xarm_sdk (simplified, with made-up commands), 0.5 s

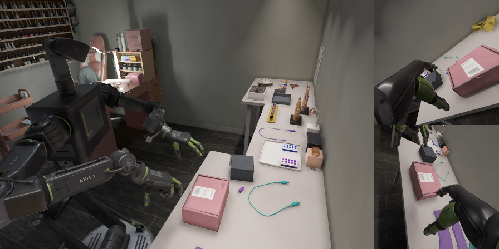R 431 -268 191, 3 -3 -100, 87 49 1, 96, tips 15 -10 123, 24 104 125, 7 104 126, -10 40 66, -21 39 60. L 507 2 179, 39 -4 -92, -89 22 -39, 96, tips 15 10 124, 24 -104 125, 6 -104 125, -10 -40 66, -21 -39 60. Base. Camera 587 -840 774, -9 88 -46, 100 7 -5
right.set_servo_cartesian([431.1, -267.5, 191.3, 179.2, 2.2, 119.2])
right.set_gripper_position(850)
right.move_thumb(15.0, -10.3, 123.4)
right.move_index(23.6, 103.9, 124.7)
right.move_middle(6.7, 104.4, 125.5)
right.move_ring(-9.8, 40.0, 65.8)
right.move_little(-21.3, 39.5, 59.6)
left.set_servo_cartesian([507.1, 2.5, 178.6, -157.1, 2.7, -102.9])
left.set_gripper_position(850)
left.move_thumb(15.1, 10.4, 123.6)
left.move_index(24.2, -103.8, 124.6)
left.move_middle(5.9, -104.4, 125.0)
left.move_ring(-10.1, -39.9, 66.3)
left.move_little(-21.5, -39.2, 59.7)
base.move(0.0, 0.0, 0.0)

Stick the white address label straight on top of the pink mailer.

finish()
